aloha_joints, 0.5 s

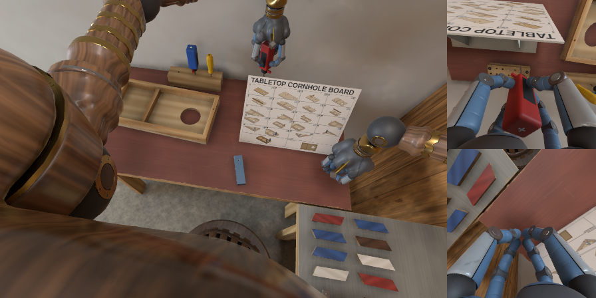R joints 55 86 -120 121 70 -66 55, 525 -239 117, 0 0 -100, 96 29 0, 12, tips 0 -15 179, 15 0 178, 0 16 179, -16 0 179. L joints 29 87 -96 73 91 -82 17, 812 156 258, -3 -4 -100, -89 45 1, 35, tips 0 27 176, 27 -5 175, -6 -28 176, -27 5 176. Torso joints 451. Base. Camera 96 25 875, 40 18 -90, 41 -91 0
[0.508, 1.510, -1.683, 1.268, 1.596, -1.435, 0.293, 0.18, 0.000, 0.027, 0.176, 0.027, -0.005, 0.175, -0.006, -0.028, 0.176, -0.027, 0.005, 0.176, 0.953, 1.508, -2.101, 2.120, 1.215, -1.159, 0.962, 0.06, 0.000, -0.015, 0.179, 0.015, 0.000, 0.178, 0.000, 0.016, 0.179, -0.016, 0.000, 0.179, 0.451, 0.000, 0.000, 0.000]

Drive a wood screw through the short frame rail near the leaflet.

[0.316, 1.440, -1.673, 0.988, 1.568, -1.400, 0.102, 0.10, 0.003, 0.004, 0.162, -0.013, 0.001, 0.144, 0.011, -0.004, 0.162, -0.020, 0.008, 0.173, 0.953, 1.508, -2.101, 2.123, 1.213, -1.160, 0.965, 0.06, 0.000, -0.015, 0.179, 0.015, 0.000, 0.178, 0.000, 0.016, 0.179, -0.015, 0.000, 0.179, 0.452, 0.000, 0.000, 0.000]
